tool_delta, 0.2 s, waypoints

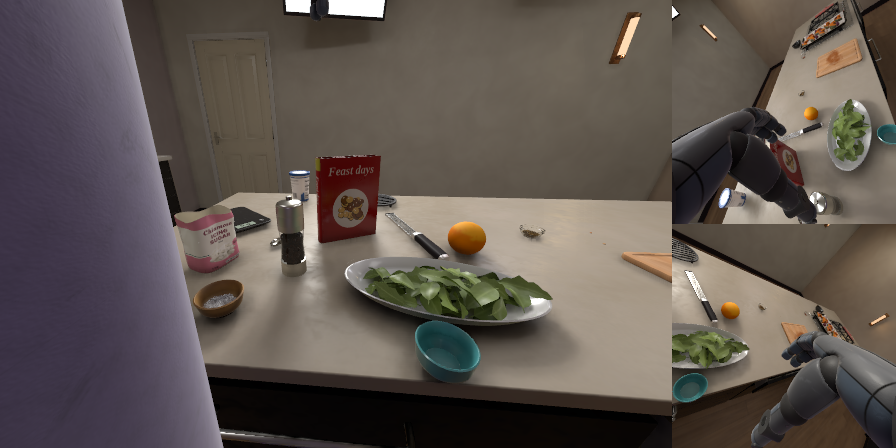R 199 -67 132, 0 100 0, 82 0 57, 83, tips 17 -11 104, 26 92 107, 7 92 107. L -66 -162 396, 0 100 0, -82 0 -57, 83, tips 17 11 104, 26 -92 107, 7 -92 107. Camera 1216, 0 38 93, 100 0 0

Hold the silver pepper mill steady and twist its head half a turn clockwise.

R500500500t500501500i500499500m500499500 L500499501
